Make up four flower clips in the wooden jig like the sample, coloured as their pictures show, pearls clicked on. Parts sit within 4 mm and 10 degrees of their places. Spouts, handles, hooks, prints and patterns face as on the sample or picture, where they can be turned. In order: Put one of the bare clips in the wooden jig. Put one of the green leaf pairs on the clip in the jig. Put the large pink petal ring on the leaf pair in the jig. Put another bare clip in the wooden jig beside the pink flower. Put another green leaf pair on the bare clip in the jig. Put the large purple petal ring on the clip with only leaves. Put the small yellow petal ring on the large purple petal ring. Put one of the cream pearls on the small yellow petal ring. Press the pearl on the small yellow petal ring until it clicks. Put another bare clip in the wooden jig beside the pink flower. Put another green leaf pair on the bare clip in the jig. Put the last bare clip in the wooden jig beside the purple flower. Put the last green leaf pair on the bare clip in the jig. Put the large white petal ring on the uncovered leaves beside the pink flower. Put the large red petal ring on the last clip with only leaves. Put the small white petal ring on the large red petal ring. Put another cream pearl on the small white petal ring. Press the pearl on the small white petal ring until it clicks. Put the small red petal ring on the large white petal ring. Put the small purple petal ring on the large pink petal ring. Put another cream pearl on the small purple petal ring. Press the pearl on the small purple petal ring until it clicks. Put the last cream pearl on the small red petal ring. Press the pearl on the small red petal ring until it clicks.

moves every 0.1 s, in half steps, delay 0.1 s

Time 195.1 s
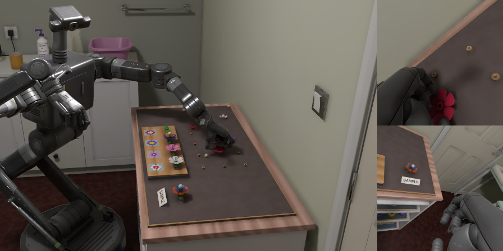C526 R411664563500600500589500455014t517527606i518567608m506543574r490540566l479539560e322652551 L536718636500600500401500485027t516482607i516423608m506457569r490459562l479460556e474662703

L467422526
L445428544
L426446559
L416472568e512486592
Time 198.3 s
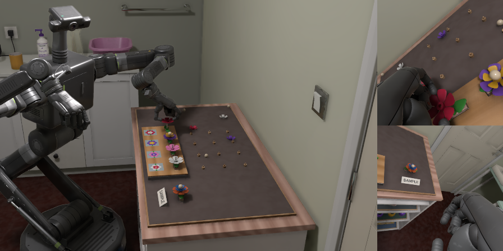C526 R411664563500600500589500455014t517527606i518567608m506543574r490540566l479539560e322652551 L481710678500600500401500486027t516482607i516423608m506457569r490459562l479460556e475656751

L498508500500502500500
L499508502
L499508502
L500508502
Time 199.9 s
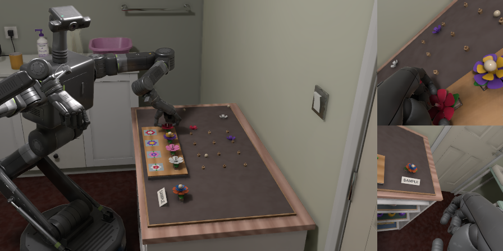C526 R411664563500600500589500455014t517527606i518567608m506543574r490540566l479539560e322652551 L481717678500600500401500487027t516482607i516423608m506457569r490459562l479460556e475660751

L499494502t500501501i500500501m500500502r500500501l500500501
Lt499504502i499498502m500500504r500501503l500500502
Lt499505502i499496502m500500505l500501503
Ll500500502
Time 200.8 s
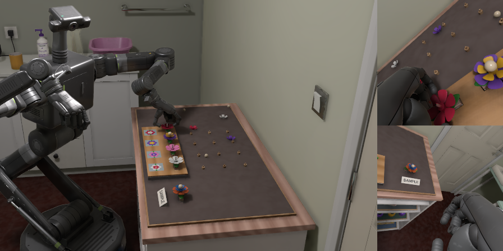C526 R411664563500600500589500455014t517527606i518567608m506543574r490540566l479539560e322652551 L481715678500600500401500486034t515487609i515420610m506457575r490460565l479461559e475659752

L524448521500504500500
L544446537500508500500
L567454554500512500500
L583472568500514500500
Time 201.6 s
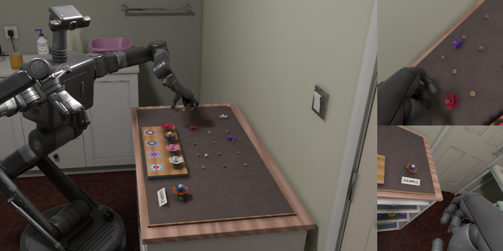C526 R411664563500600500589500455014t517527606i518567608m506543574r490540566l479539560e322651551 L505703697499600500400499500034t515487609i515420610m506457575r490460566l479461559e463656777

L589498571500514498500
L592500572500514498500
L589498571500516498500
L589502571500516500500
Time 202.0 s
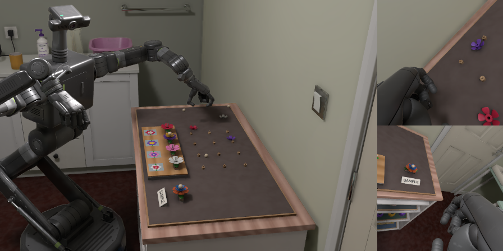C526 R411664563500600500589500455014t517527606i518567608m506543574r490540566l479539560e322651551 L523703711500600500400500509034t515487609i515420610m506457575r490460566l479461559e458658783

L587510571500514500500
L582528565500514498500
L569544555501514498500
L551558541501512498500
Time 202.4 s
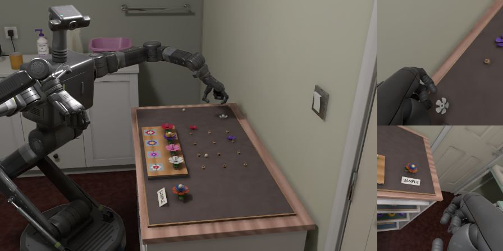C526 R411664563500600500589500455014t517527606i518567608m506543574r490540566l479539560e322651551 L540707725499600499402499520034t515487609i515420610m506457575r490460566l479461559e458660783

L530564523500510498500e505510495
L513558509500506498500
L502542501500504500500
L498526499
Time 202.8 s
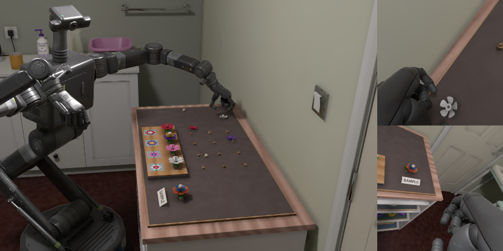C526 R411664563500600500589500455014t517527606i518567608m506543574r490540566l479539560e322652551 L546719729500600500403500525034t515487609i515420610m506457575r490460566l479461559e459662782

hold
hold
hold
hold
hold
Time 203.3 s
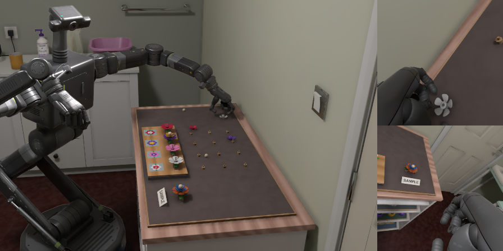C526 R411664563500600500589500455014t517527606i518567608m506543574r490540566l479539560e322652551 L546721729499600500403499526034t515487609i515420610m506457575r490460566l479461559e459663781

hold
L498496499
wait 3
L502504501t500498500i500501500
L506512501501502498500t500496500i500503500m500500498r500500499l500500499
L509518502t501497498i501502497m500499500r500500501l500501500
L507516502t500499500i500501500r500500501
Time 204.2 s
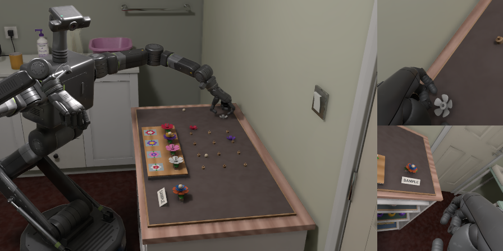C526 R411664563500600500589500455014t517527606i518567608m506543574r490540566l479539560e322652551 L547723729500600500404500527031t515484609i515421610m506457574r490460565l479461559e460664781

L505512503t500499499i500501500m500500498r500499499l500500499
L502510501t500501500i500500499m500501500r499500500l500499500
L500508500t500499499i500501498m500500499r500500499l500499499
L498506499t500499500i500501499m500500498r500500498l500500499
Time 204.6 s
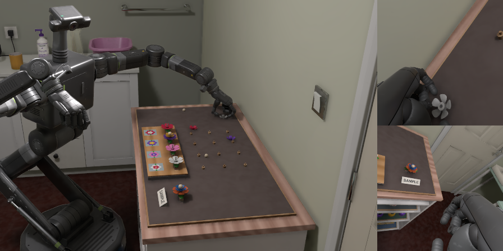C526 R411664563500600500589500455014t517527606i518567608m506543574r490540566l479539560e322652551 L548726730500600500404500527029t516484608i516422608m506457573r490460565l479461559e460664780

Lt500498499i500502499m500500497l500500498
L498500500t500501500i500501499m500500502r500500501l500501501
Lt500500499i500501500l500500502
Li500500501r500500502
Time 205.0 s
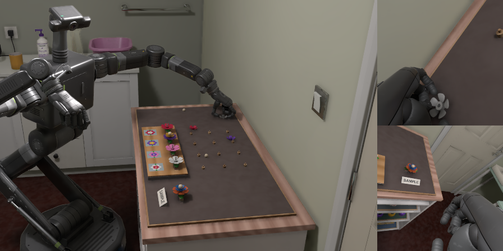C526 R411664563500600500589500455014t517527606i518567608m506543574r490540566l479539560e322652551 L548727729500600500404500527028t516483607i516424607m506457573r490460565l478461558e460665780

hold
Lt501494500i501505500
Lt501489500i501510500
Lt500498500i500502499m500500499r500500499l501500499
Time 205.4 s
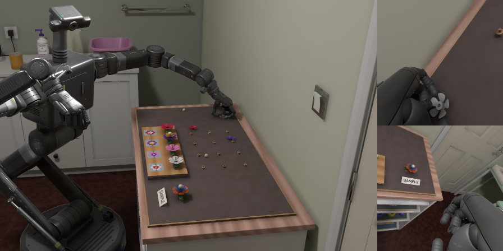C526 R411664563500600500589500455014t517527606i518567608m506543574r490540566l479539560e322652551 L548727730500600500404500527020t516478607i517429608m506456574r490460566l478461559e460665780

Lt500504500i500501500m500501500r499500500l501500500
Lt500502499i500502499m500500499r500500499l500500499
Lm500500497r500500498l500500498
Li500502499m500500497r500500497
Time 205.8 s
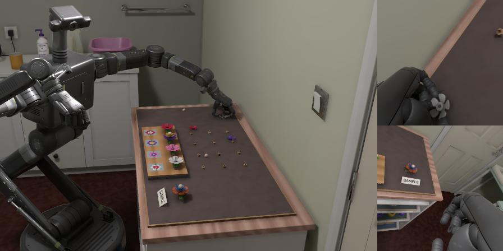C526 R411664563500600500589500455014t517527606i518567608m506543574r490540566l479539560e322652551 L548727730500600500404500527021t516480606i517430607m506456573r490460565l479461558e460665780

Lt500498500i500503500m500500497l500500498
Lm500500498r500499498
Lm500500498l500499498
Lt500498499i500503499
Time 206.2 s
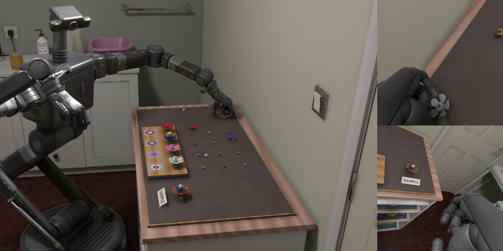C526 R411664563500600500589500455014t517527606i518567608m506543574r490540566l479539560e322652551 L548727730500600500404500527019t516478606i517431608m506456569r490459562l478460556e460665780

Lr500500499
hold
hold
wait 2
L498486500
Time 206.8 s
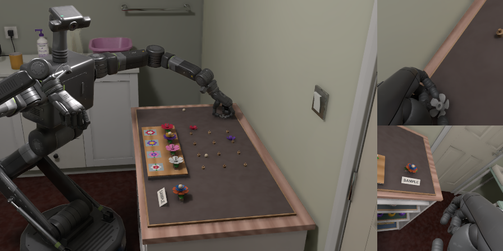C526 R411664563500600500589500455014t517527606i518567608m506543574r490540566l479539560e322652551 L548727730500600500404500527019t516477606i517431608m506457569r490459561l478460555e460665780

L498470500
L498446500500504498500
L495428497500508498500
L478414485500512500500
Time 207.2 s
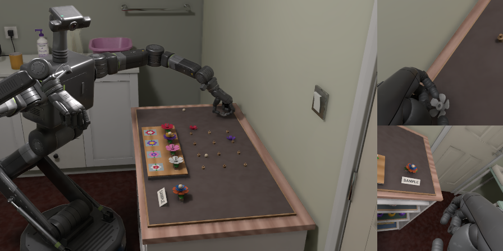C526 R411664563500600500589500455014t517527606i518567608m506543574r490540566l479539560e322652551 L548720730501600500404501528019t516477606i517431608m506457569r490459561l478460555e459663781

L457410469500516500500
L432428451500518500500
L417454440500518498500
L409478432498518500500
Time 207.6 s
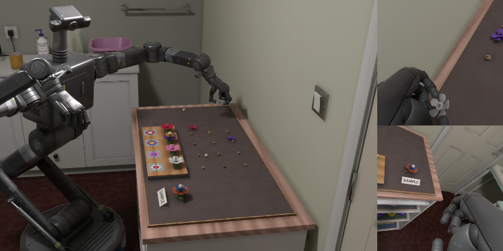C526 R411664563500600500589500455014t517527606i518567608m506543574r490540566l479539560e322652551 L538705722501600500408501538019t516477606i517431608m506457569r490459561l478460555e456660785

L407490430498516500500e485494516
L406496428498516500500e492492508
L404498429500518500500
L404498429500518500500
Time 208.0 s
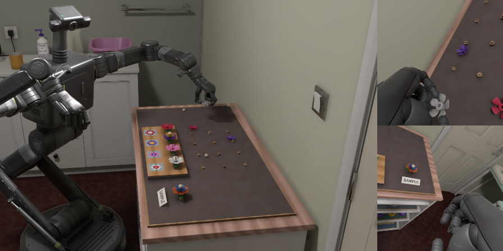C526 R411664563500600500589500455014t517527606i518567608m506543574r490540566l479539560e322651551 L520703708502600499413503549019t516477606i517431608m506457569r490459561l478460555e454659787

L404500429500518500500
L404500429498518500500
L406500428498518500500
L409502430498516500500
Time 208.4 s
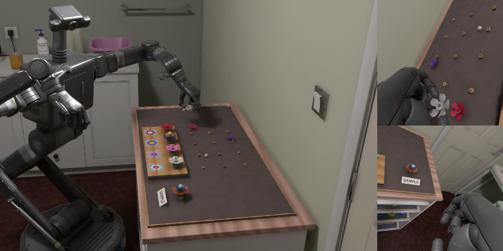C526 R411664563500600500589500455014t517527606i518567608m506543574r490540566l479539560e322651551 L501703694503600498419503559018t516477606i517431608m506457569r490459561l478460555e456659784

L415506436500516498500e525490469
L427512446500514500500
L442516456500512500500
L460522471
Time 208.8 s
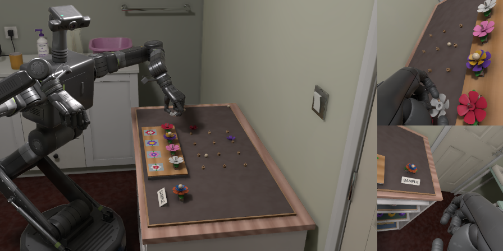C526 R411664563500600500589500455014t517527606i518567608m506543574r490540566l479539560e322651551 L485705682503600498426504567018t516477606i517431608m506457569r490459561l478460555e462658778

L478522485498504500500
L490516494
hold
hold
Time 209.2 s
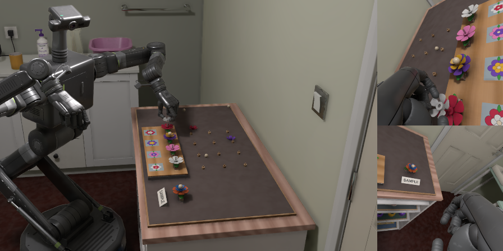C526 R411664563500600500589500455014t517527606i518567608m506543574r490540566l479539560e322651551 L481709678503600497428504569018t516477606i517431608m506457569r490459561l478460555e463659776

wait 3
L500498502
hold
L500498502
hold
hold
L500500502
L500504502
L500506502
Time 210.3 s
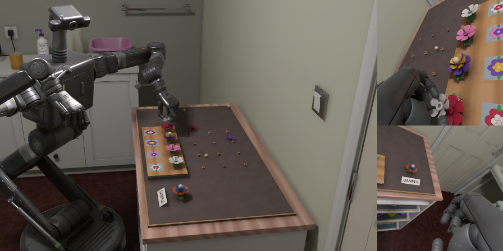C526 R411664563500600500589500455014t517527606i518567608m506543574r490540566l479539560e322651551 L481709679503600497428504569018t516477606i517431608m506457569r490459561l478460555e463659777

L498508500499500502500
L500508500
L500510502
L500508502
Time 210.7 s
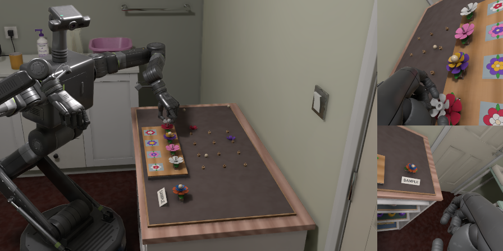C526 R411664563500600500589500455014t517527606i518567608m506543574r490540566l479539560e322651551 L482711679502600497428504569018t516477606i517431608m506457569r490459561l478460555e463660777

L499510502
L498510500
L498510500
L500508500
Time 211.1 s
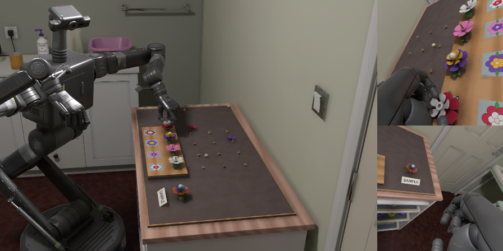C526 R411664563500600500589500455014t517527606i518567608m506543574r490540566l479539560e322651551 L481713679502600497428504569018t516477606i517431608m506457569r490459561l478460555e463661777

L500510502
L500508502
hold
hold
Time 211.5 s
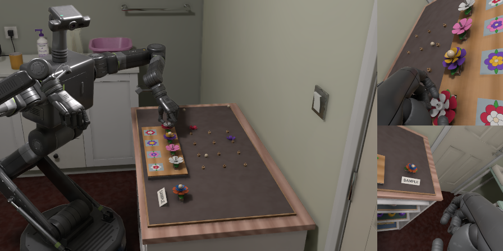C526 R411664563500600500589500455014t517527606i518567608m506543574r490540566l479539560e322651551 L482715679502600496428504569018t516477606i517431608m506457569r490459561l478460555e463662777

L498498500t500499500
Lt500501500i500501499m500500501r500500501l501500501
Lt500503501i500496500m500500504r500500502l501501503
L500496502t499504501i499493500m500500505r500502503l500501504
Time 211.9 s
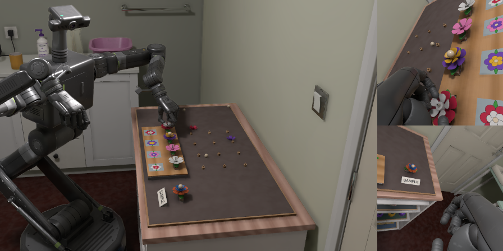C526 R411664563500600500589500455014t517527606i518567608m506543574r490540566l479539560e322651551 L481715679502600497428504569020t517479606i517430608m506457570r490459562l479460556e463662777

Lt499504500i499493500r500501503l500501503
Lt500502500
Li500499500r500500502
L500492502r500499501
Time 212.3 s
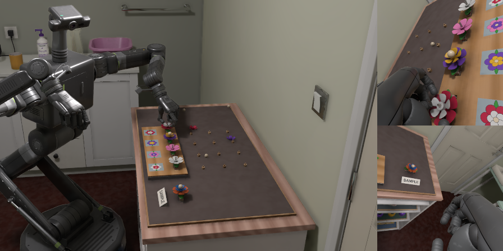C526 R411664563500600500589500455014t517527606i518567608m506543574r490540566l479539560e322651551 L481715679502600497428504569027t516482607i516424608m506457574r490460565l479461559e463661777

L499480504
L502464516500498500500
L506452534500496500500
L515450560500490502500
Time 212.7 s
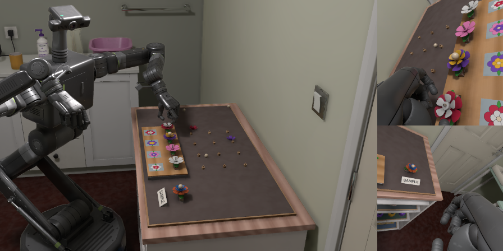C526 R411664563500600500589500455014t517527606i518567608m506543574r490540566l479539560e322651551 L482709682502600497427504568027t516482607i516424608m506457574r490460566l479461559e460660780

L521460585500486502500
L523474602502486501500
L525486611502484500500
L526494613502484501500
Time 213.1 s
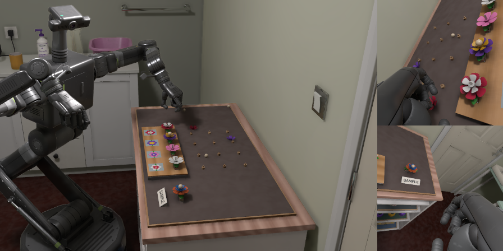C526 R411664563500600500589500455014t517527606i518567608m506543574r490540566l479539560e322651551 L486703700502600497420503561027t516482607i516424608m506457574r490460566l479461559e447660793

L527500613502484501500
L527500611502484501500
L527500611502484500500e420516542
L527502609500484500500e426518534
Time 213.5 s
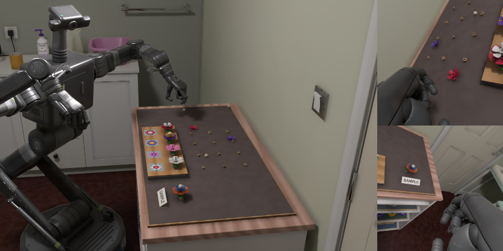C526 R411664563500600500589500455014t517527606i518567608m506543574r490540566l479539560e322652551 L492703723501600499414502551027t516482607i516424608m506457574r490460566l479461559e430663803

L527510609500484502500e432520527
L525526601502484501500e441514521
L521546587502486501500
L516558564502486501500
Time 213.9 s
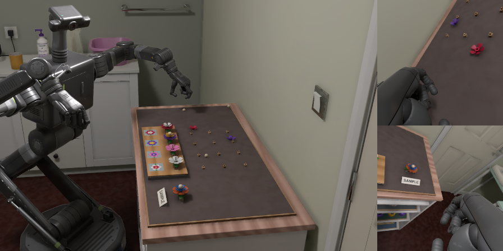C526 R411664563500600500589500455014t517527606i518567608m506543574r490540566l479539560e322651551 L496708743500600499409501542027t516482607i516424608m506457574r490460566l479461559e418666808

L509564539502488501500
L504556516502492500500
L503544503
L502526500
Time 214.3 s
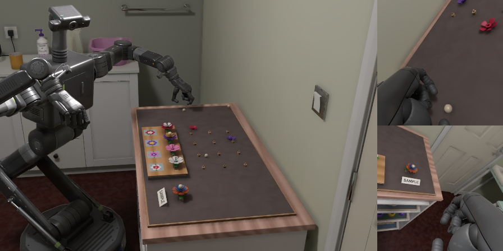C526 R411664563500600500589500455014t517527606i518567608m506543574r490540566l479539560e322651551 L497719748500600500407500536027t516482607i516424608m506457574r490460566l479461559e416665808

hold
L500502498
hold
hold
hold
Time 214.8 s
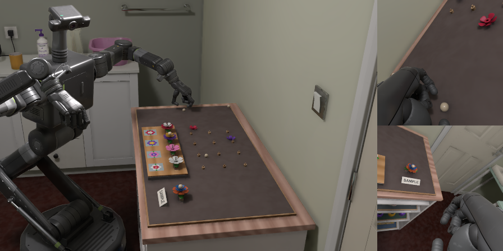C526 R411664563500600500589500455014t517527606i518567608m506543574r490540566l479539560e322651551 L497721748500600500407500536027t516482607i516424608m506457574r490460566l479461559e416665808

hold
L501498498500498500500
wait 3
L504506499t500497500i500503500
L508516500t501495500i501505500
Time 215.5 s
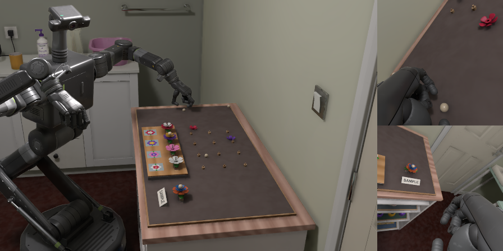C526 R411664563500600500589500455014t517527606i518567608m506543574r490540566l479539560e322651551 L498721748500600500407500536027t516482607i516424608m506457574r490460566l479461559e416665808

L511520502i501505500
L509520502t500497500i500505500
L506516501i501505500
L504514499
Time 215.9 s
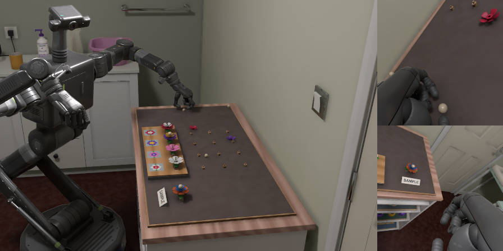C526 R411664563500600500589500455014t517527606i518567608m506543574r490540566l479539560e322651551 L499725748500600500407500536018t517477607i517431608m506457574r490460566l479461559e418665808

L502510500t500497500i500502500
L500508500t501497500
L500504500t500500499i500502499
Lt500500499m500500498r500500498l500500499
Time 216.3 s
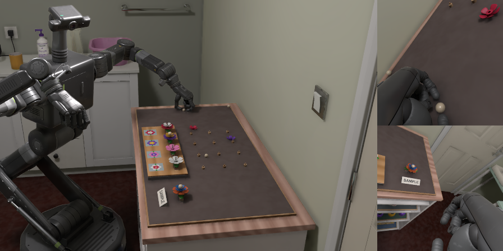C526 R411664563500600500589500455014t517527606i518567608m506543574r490540566l479539560e322651551 L500727748500600500407500536014t517474607i517433608m506457574r490460566l479461559e419664808

Li500501500m500500501r500500501l500500501
Lt500498500i500501500m500500499r500500499l500500499
Lm500500498r500500498l500499498
Lt501496500i501505500m500500501r500500501l501500500
Lt501496500
Lt500496500i500504500
